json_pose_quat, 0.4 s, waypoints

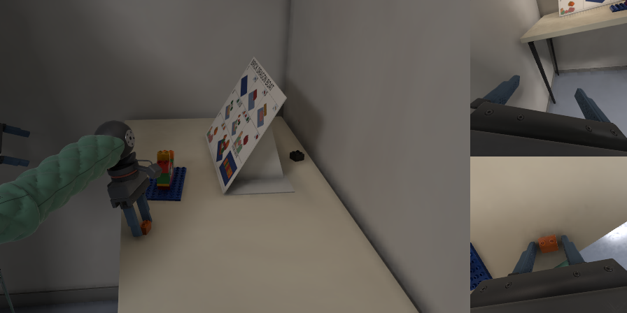R 508 -381 797, 21 -18 -96, -63 -77 0, 50. L 327 241 771, 93 0 -37, -17 -88 -44, 110. Base. Camera 189 -1499 1471, 41 82 -40, 90 -43 3
{"right": {"position": [0.508, -0.381, 0.797], "rotation": [0.048, 0.933, -0.333, 0.130], "gripper": 0.050}, "left": {"position": [0.327, 0.241, 0.771], "rotation": [0.135, -0.803, 0.200, -0.545], "gripper": 0.110}, "base": [0.000, 0.000, 0.000]}

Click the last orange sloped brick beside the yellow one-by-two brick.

{"right": {"position": [0.508, -0.380, 0.797], "rotation": [0.047, 0.933, -0.333, 0.129], "gripper": 0.021}}
